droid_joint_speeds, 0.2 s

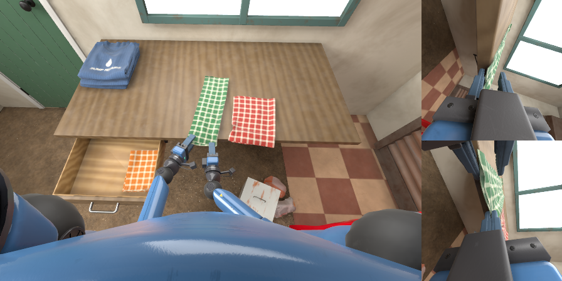R joints -48 -5 75 -96 -44 20, 491 14 805, 98 6 -17, 18 -1 98, 3. L joints -3 -14 85 104 -24 -16, 515 110 811, 88 -43 -20, 21 -1 98, 33. Torso joints 688. Base. Camera 95 3 1595, 47 2 -88, 4 -100 0

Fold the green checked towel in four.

[0.00, 0.00, 0.00, 0.00, 0.00, 0.00, 1.00, 0.00, -0.01, 0.02, -0.01, 0.00, 0.01, 0.74, 0.000, 0.000, 0.000, 0.00]
